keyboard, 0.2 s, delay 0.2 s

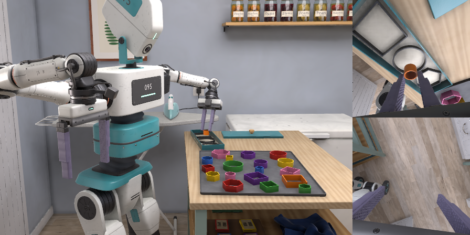R -234 322 931, 0 100 0, -50 0 -87, 128. L 158 484 1982, -17 89 -42, 92 0 -38, 31. Base. Camera 1418, 0 21 98, 100 1 0

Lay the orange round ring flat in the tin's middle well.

L> f4 x5
